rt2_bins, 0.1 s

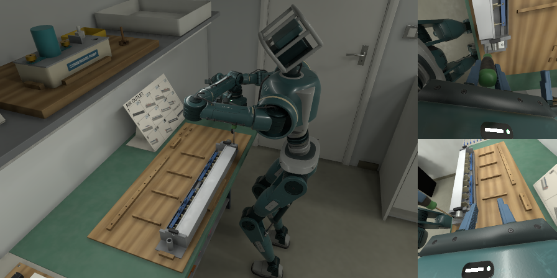R 440 -19 1016, 0 87 -50, 100 0 0, 44. L 268 39 1044, -1 1 -100, 93 -38 -1, 29. Base. Camera -116 1262 1828, 32 -75 -58, -93 -37 -3

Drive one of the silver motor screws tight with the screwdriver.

0 128 128 128 128 128 128 152 128 128 128 128 128 171 255 128 128 128
